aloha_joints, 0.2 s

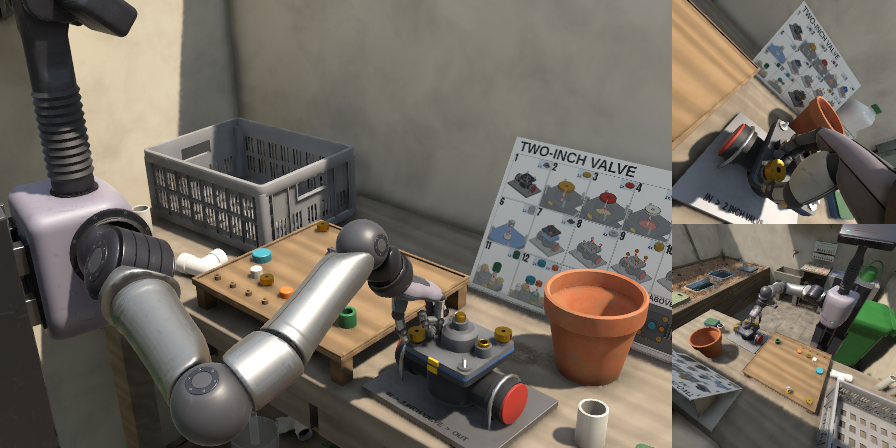R joints 148 103 45 124 70 73 -152, 429 -336 123, 0 1 -100, 100 -5 0, 28, tips 12 19 105, 20 59 105, 5 59 105, -8 34 55. Torso joints 774. Base. Camera -179 -1133 768, 47 78 -42, 85 -53 -4
[2.585, 1.800, 0.784, 2.159, 1.227, 1.277, -2.652, 0.34, 0.012, 0.019, 0.105, 0.020, 0.059, 0.105, 0.005, 0.059, 0.105, -0.008, 0.034, 0.055, 0.774, 0.000, 0.000, 0.000]

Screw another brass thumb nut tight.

[2.584, 1.800, 0.784, 2.157, 1.231, 1.277, -2.658, 0.34, 0.012, 0.019, 0.105, 0.020, 0.059, 0.105, 0.006, 0.060, 0.105, -0.008, 0.034, 0.055, 0.774, 0.000, 0.000, 0.000]
